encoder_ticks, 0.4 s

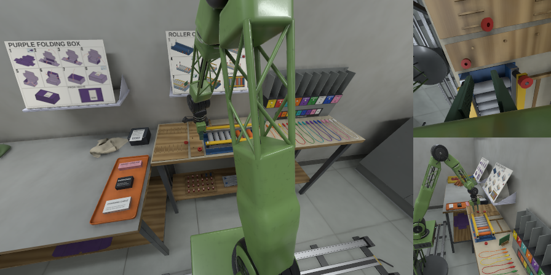R joints -13 22 128 -7 25 106, 644 125 83, 9 -3 -100, 99 6 9, 36. Torso joints 553. Base. Camera 23 182 627, 74 -11 -66, -15 -99 0
1897,2304,3499,1969,2336,3254,36,553,0,0,2048

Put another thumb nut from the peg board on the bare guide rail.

1879,2302,3521,1940,2330,3105,36,553,0,0,2048
